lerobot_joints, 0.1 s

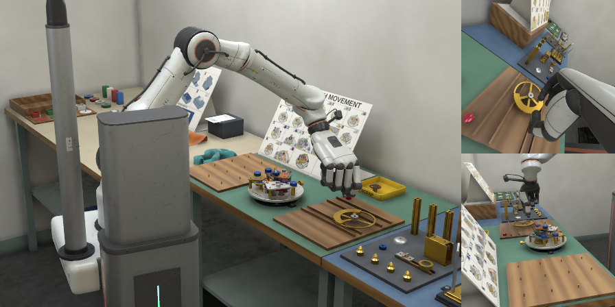R joints 84 32 92 -62 72 86, -1 -626 82, 1 2 -100, -98 -21 -1, 15, tips 24 41 154, 24 93 157, 9 61 105, -14 57 94, -31 56 85. Torso joints 519. Base. Camera -1591 372 872, 87 -36 -34, -38 -92 0
{"j1.pos": 83.8, "j2.pos": 31.8, "j3.pos": 91.7, "j4.pos": -62.4, "j5.pos": 71.7, "j6.pos": 86.4, "grip.pos": 11, "thumb_x.pos": 24.1, "thumb_y.pos": 40.9, "thumb_z.pos": 154.4, "index_x.pos": 24.4, "index_y.pos": 92.8, "index_z.pos": 156.7, "middle_x.pos": 9.2, "middle_y.pos": 61.4, "middle_z.pos": 105.3, "ring_x.pos": -14.2, "ring_y.pos": 57.2, "ring_z.pos": 93.8, "little_x.pos": -30.5, "little_y.pos": 55.7, "little_z.pos": 84.8, "t1.pos": 519.2, "forward.pos": 0.0, "left.pos": 0.0, "turn_left.pos": 0.0}

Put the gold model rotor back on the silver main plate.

{"j1.pos": 89.3, "j2.pos": 31.2, "j3.pos": 95.2, "j4.pos": -62.8, "j5.pos": 56.1, "j6.pos": 82.1, "grip.pos": 11, "thumb_x.pos": 24.2, "thumb_y.pos": 41.1, "thumb_z.pos": 154.0, "index_x.pos": 24.4, "index_y.pos": 92.6, "index_z.pos": 156.7, "middle_x.pos": 9.2, "middle_y.pos": 61.5, "middle_z.pos": 105.5, "ring_x.pos": -14.6, "ring_y.pos": 57.6, "ring_z.pos": 93.3, "little_x.pos": -29.8, "little_y.pos": 55.3, "little_z.pos": 83.9, "t1.pos": 519.2, "forward.pos": 0.0, "left.pos": 0.0, "turn_left.pos": 0.0}
